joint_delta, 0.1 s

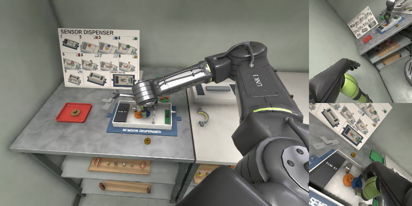R joints 92 54 -110 118 46 -84 112, 470 -275 844, 1 1 -100, 77 -64 0, 16, tips 15 25 125, 15 69 126, 6 44 71, -10 41 63, -22 40 57. L joints -18 69 70 122 107 -107 -7, 268 415 1075, 0 0 -100, -85 53 0, 96, tips 15 12 123, 21 -106 124, 4 -106 125, -13 -107 122, -28 -104 102. Torso joints 369. Base. Head -36 45. Camera 87 -47 1340, 57 -41 -71, -59 -81 0

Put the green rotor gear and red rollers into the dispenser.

R500500500500500500500499t500500500i500499500m500500502r500500502l500500502 B500500500 E501500
